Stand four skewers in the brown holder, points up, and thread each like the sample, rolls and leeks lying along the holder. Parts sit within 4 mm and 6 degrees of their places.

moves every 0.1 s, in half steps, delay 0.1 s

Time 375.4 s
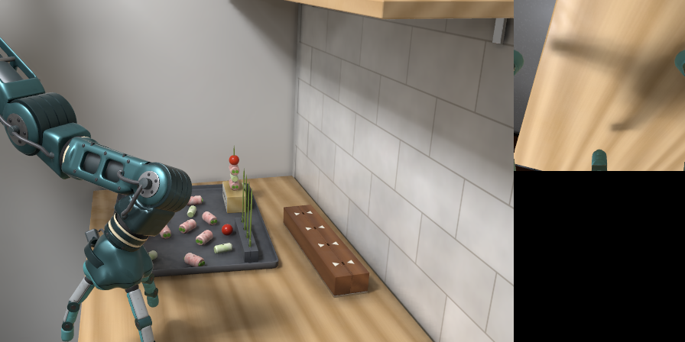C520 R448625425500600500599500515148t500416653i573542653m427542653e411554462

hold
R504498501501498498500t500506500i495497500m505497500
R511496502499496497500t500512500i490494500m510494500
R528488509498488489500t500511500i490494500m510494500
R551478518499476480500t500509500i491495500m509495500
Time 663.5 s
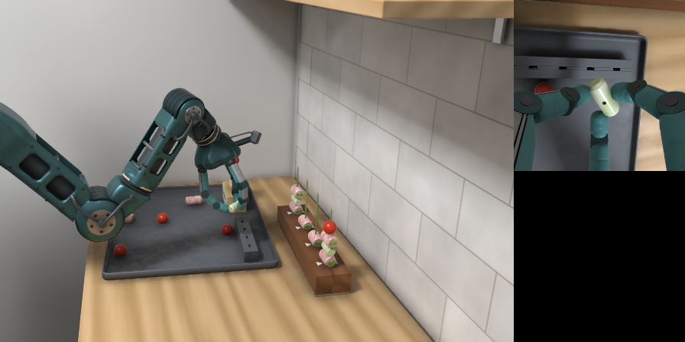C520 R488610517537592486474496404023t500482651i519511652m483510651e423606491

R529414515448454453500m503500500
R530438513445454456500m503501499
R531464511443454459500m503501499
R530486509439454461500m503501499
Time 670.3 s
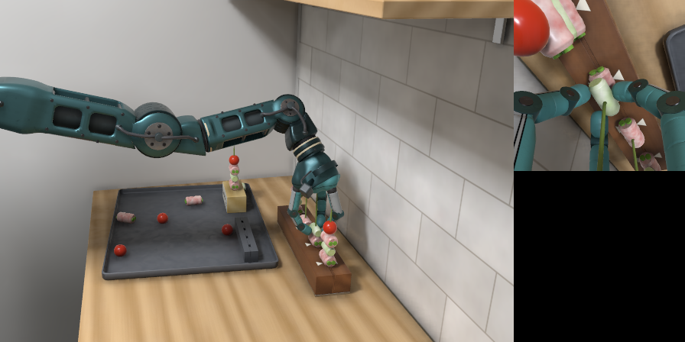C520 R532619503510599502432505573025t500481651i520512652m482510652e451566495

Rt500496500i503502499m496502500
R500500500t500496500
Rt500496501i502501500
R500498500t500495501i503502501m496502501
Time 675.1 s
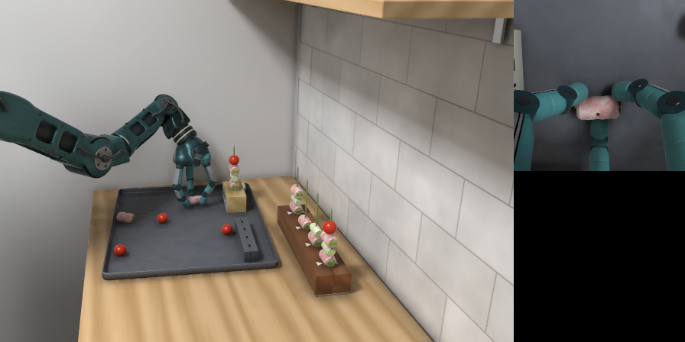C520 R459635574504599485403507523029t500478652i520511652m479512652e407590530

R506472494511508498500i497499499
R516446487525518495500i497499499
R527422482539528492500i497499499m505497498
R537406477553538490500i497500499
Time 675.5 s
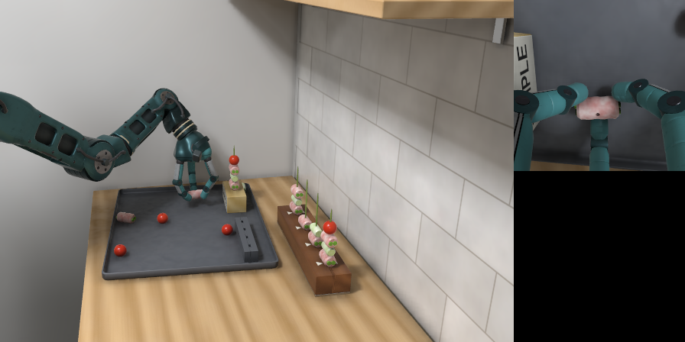C520 R461629573506600494405507530029t500478651i520511652m479512652e408592527

R541404475562544491500i497500499
R545402473564546490500i497500499
R545404473566546492500i497500499
R545406473568548493500i497500499
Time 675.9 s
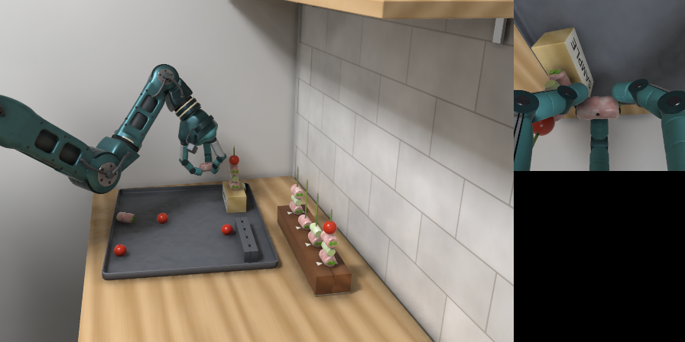C520 R470608569518593533419495558029t500478651i520511652m479512652e413596520

R545416473567548494500i497500499
R545438473567548497500i497500499m505497498
R543464471569546498500i497500499
R543486471569546501500i497500499
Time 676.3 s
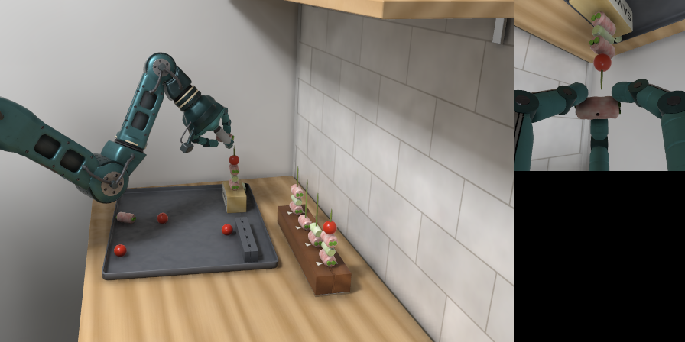C520 R480590564540566564442464573028t500478651i520511652m479512652e418599513

R543498471568546503500i497500499
R543504471569546505500i497500499
R543504469569546508500i497500499
R543504469569546513500i497500499
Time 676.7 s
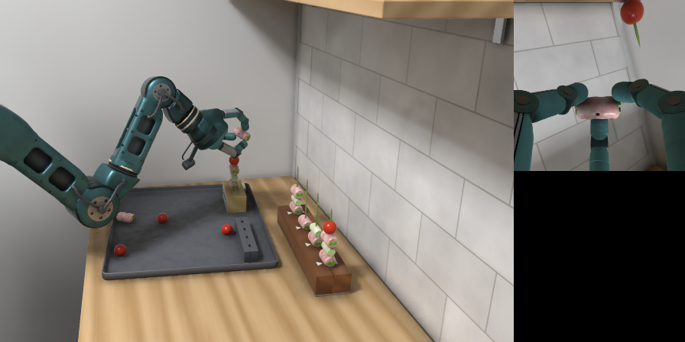C520 R490587558563531571467428561028t500478651i520511652m479512652e414607502

R542502466569546515500i497500499
R541502465570546518500i497500499m506497497
R542502463568546522500i497501499
R539500464565544525500i497501499m505497498
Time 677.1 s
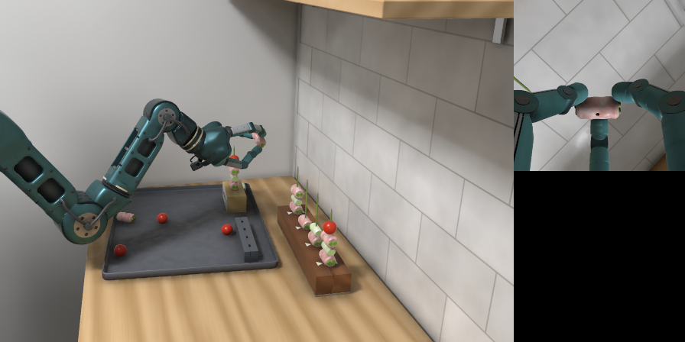C520 R500587550583506555491403524028t500478651i520511652m480512652e410612495

R539500461565544529500i497500499m504498498
R538500458562544533500i497500499
R538498458560544536500i497500499m505498498
R535498456558544539500i497501499m505497498
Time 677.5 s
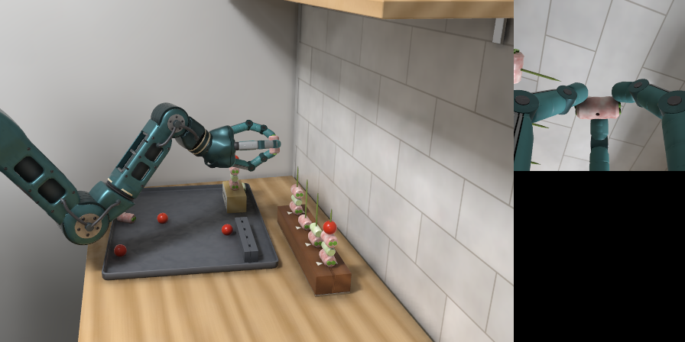C520 R508587541596505527512404476028t500478651i520511651m480512652e413611495

R535496456557544541500i497501500
R533496455555546544500i497501500
R531496454552546547500t499500500i497501500
R531494451551546549500i497501499
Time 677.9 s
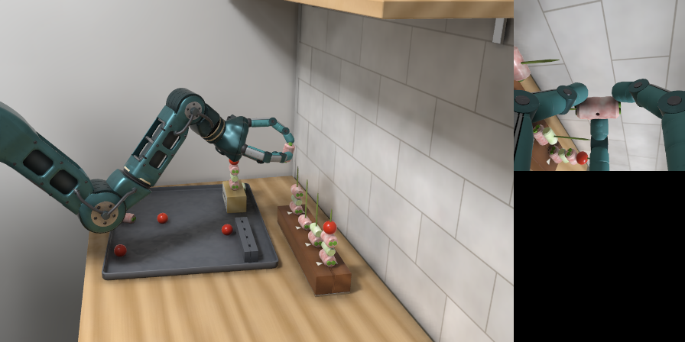C520 R516587531596528501522429433028t500478651i520511652m480512652e422604496

R531494451548546550500i497501499
R529494450546546550500i497501499
R529496450545546552500i497501499
R529496450542546555500i497501499
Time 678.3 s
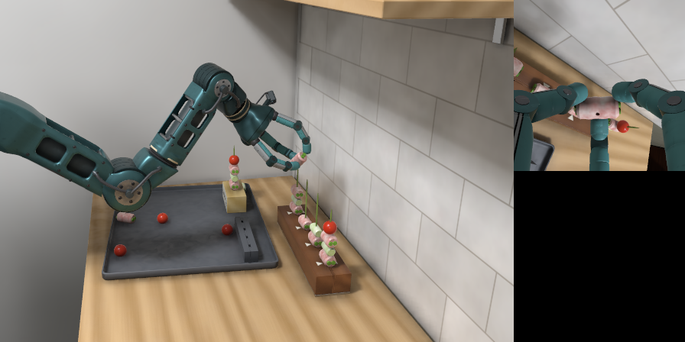C520 R522587520577563487513465407029t500478652i520511652m480512652e437592494

R528496449540548556500i497501499
R529496447538548555500i497501499
R526498450537546552500i497501500
R521502459530540545500i497501500
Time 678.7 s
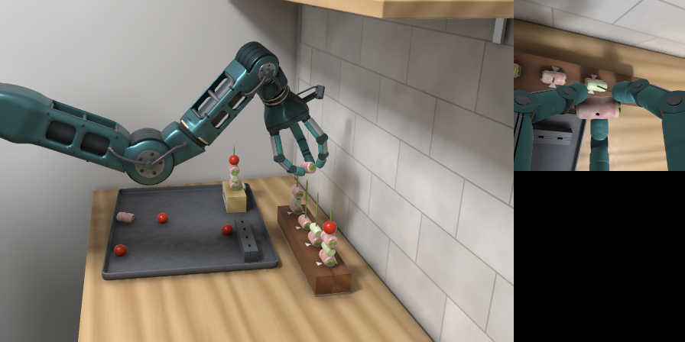C520 R527588509540591490486495401029t500478652i520511651m480512652e450574487

R515508467523530535500i497501500
R509516480513518521500i497500499
R504520491506508509500i497501499
R501514498i497501499
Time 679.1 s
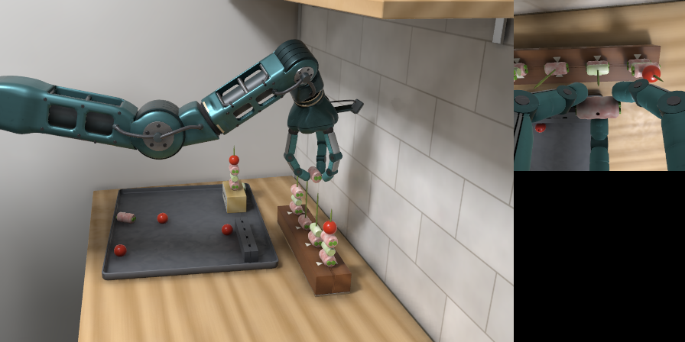C520 R530589502513599500463505407029t500478652i520512652m480512652e456561479

Ri497501499
Ri497501499
Ri497501499
R502502501i497501499
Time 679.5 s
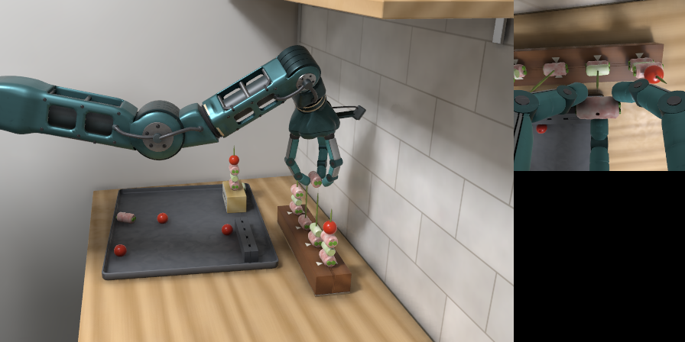C520 R530591502512599501463506407029t500478652i520511652m480512652e456561479

R505506503501500498500i497501500
R508510503i497501500
R509512501i497501500
R509510501503502499500i497500499
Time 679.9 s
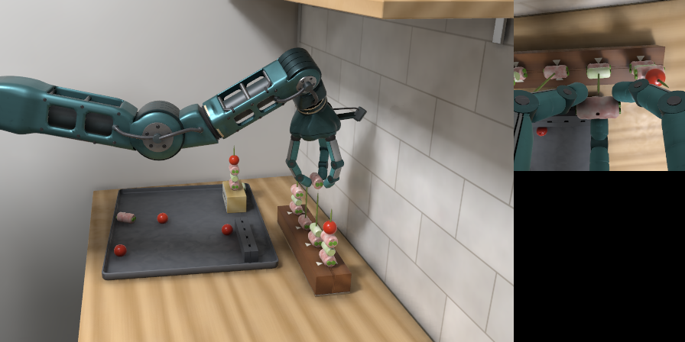C520 R531593502513599502463506407029t500478652i520512652m480512652e456561479

R504510501i497500499
R503510499500500500500i497500499
R500510500i497501499
R500508500i497501499
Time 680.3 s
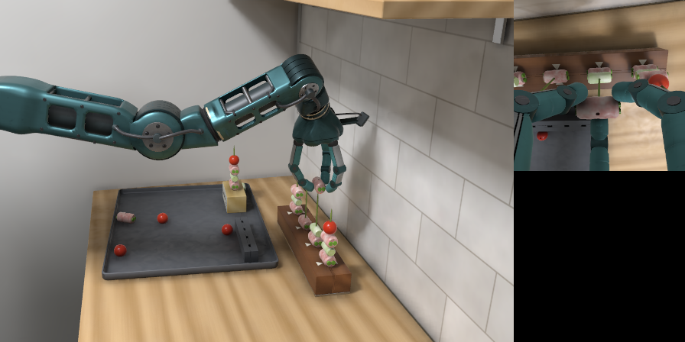C520 R532595503513599502462507408028t500478652i520511652m480512652e456561478

Ri497501499
Ri497500499m504498499
Ri497500499
Ri497500499
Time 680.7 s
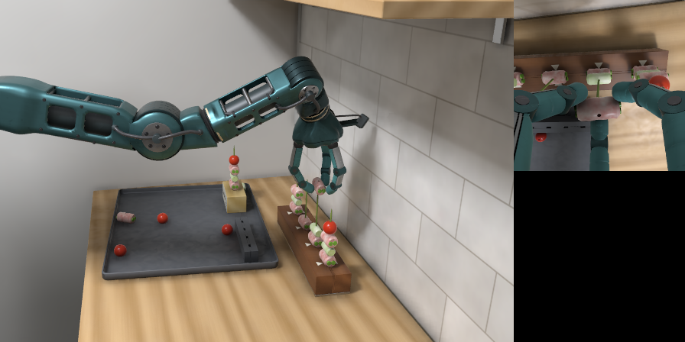C520 R532596503513599502462507408028t500478652i520511652m480512651e456561478

Ri497501500
R500498500i497501500
R500494500i497501500
R500486500i496500499m505498499
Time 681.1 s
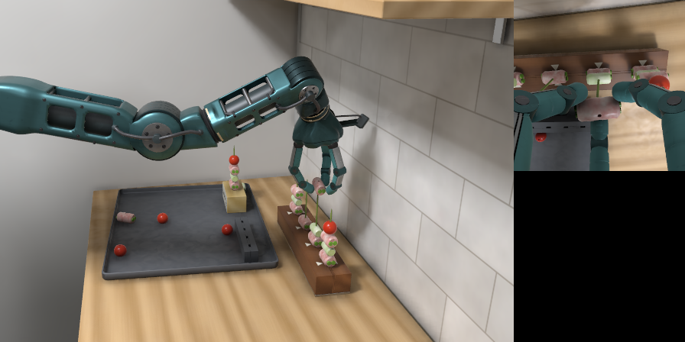C520 R532595502513599502462507408029t500478652i520512652m480512652e456561478

R502480501i496500499m505497498
R500482500i497500499
R499490502i497500499
Ri497500499m504498499
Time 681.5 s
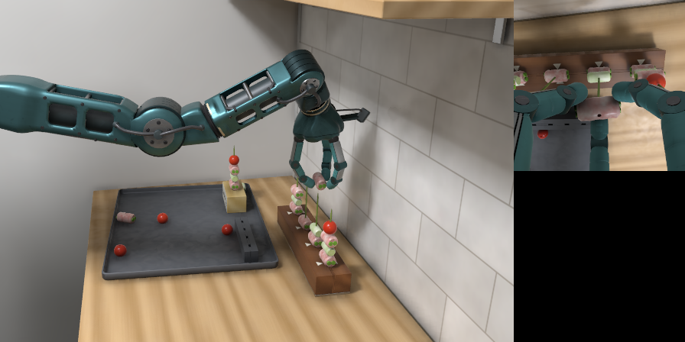C520 R532592503513599502462507408028t500478652i520511652m480512652e456559478

Ri497500499
Ri497500499
Ri497501499m505497498
R498500499498500499500i497501499
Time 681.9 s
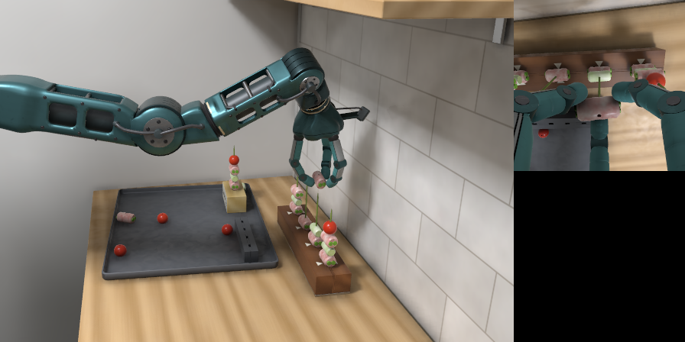C520 R532592503513599502462507408029t500478652i520511652m480512652e456559479

R491500499493500500500i497501499
R486500500488500499500i497501499
R486504500485498497500i497500499
R487506501487498498500i497501499
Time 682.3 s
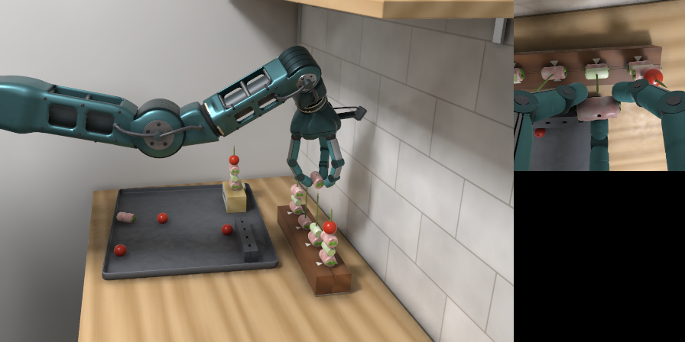C520 R530592502513599498462503407029t500478652i520511652m480512652e456561480

R493504500i497501499
R498502499497500501500i497501499
Ri497501499
Ri497501500
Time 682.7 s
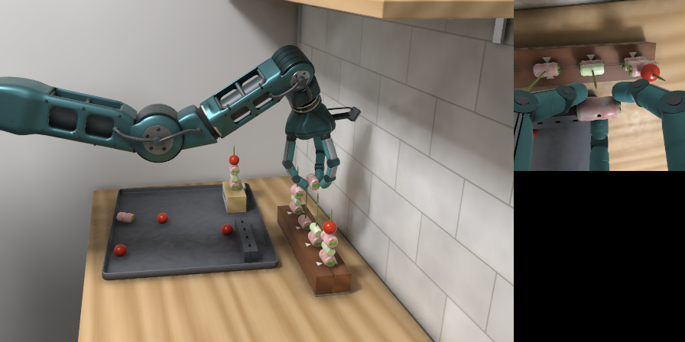C520 R529593502514599492463497407029t500478652i520512652m480512652e455563482

Ri497501500
R504502501i497501500
R511504502501498503500i496500499
R513506502i496500499
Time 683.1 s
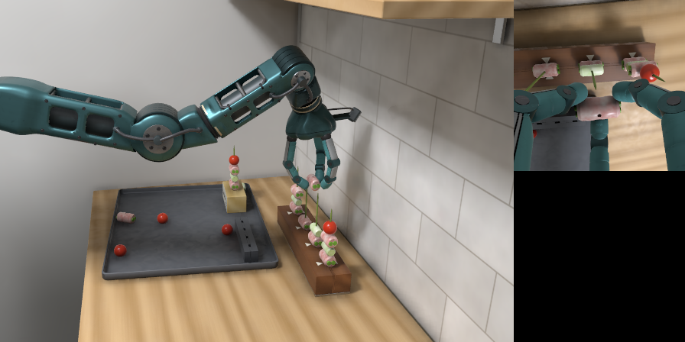C520 R529593502514599492463497407029t500478652i520512652m480512652e455563482

R512506501i497500499
R506506502i497501499
R502506501i497501499
R499508502i497501499
